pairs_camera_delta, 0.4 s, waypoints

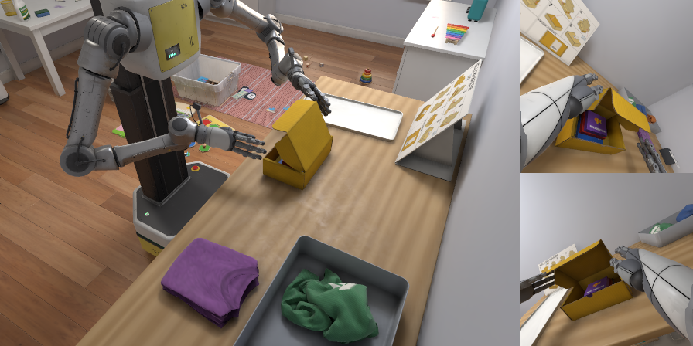R -35 -126 1244, 79 -6 61, 58 41 -71, 39, tips 30 105 101, 29 155 105, 5 166 110, -19 156 105. L 135 -256 1290, -43 72 -55, -90 -39 20, 39, tips 30 -105 101, 29 -155 105, 5 -165 111, -19 -157 105. Base. Camera 1633, 0 -73 -68

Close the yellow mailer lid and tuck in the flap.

R: position x=-21 y=-13 z=+40 rotation rx=-22.8 ry=-12.6 rz=+7.3 grip=+1 thumb thumb_x=+0 thumb_y=+0 thumb_z=+0 | L: position x=+40 y=-21 z=-23 rotation rx=+13.4 ry=+12.9 rz=+19.9 grip=-1 thumb thumb_x=+0 thumb_y=+0 thumb_z=+0 middle middle_x=+0 middle_y=+0 middle_z=+0 ring ring_x=+0 ring_y=+0 ring_z=+0 | base forward=+0 left=+0 turn_left=+0.0
